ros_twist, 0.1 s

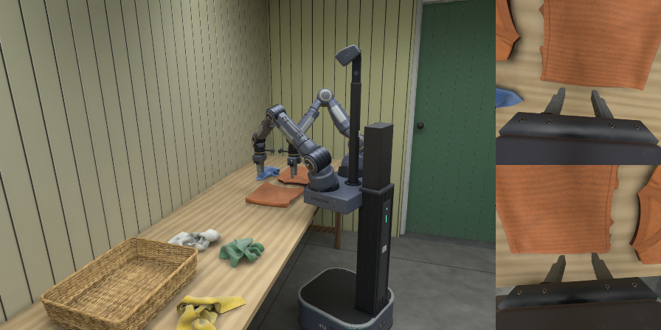R 357 25 937, 0 -1 -100, 37 -93 1, 50. L 560 107 937, 0 0 -100, -37 93 0, 50. Base. Camera -954 1662 1612, 70 -66 -28, -70 -71 -5

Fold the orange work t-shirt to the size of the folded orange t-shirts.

right_twist: {linear: {x: 0.034, y: -0.098, z: 0.003}, angular: {x: 0.00, y: 0.00, z: 0.00}}
right_gripper: {position: 0.050}
left_twist: {linear: {x: 0.038, y: -0.095, z: 0.001}, angular: {x: 0.00, y: 0.00, z: 0.00}}
left_gripper: {position: 0.050}
cmd_vel: {linear: {x: 0.000, y: 0.000}, angular: {z: 0.00}}
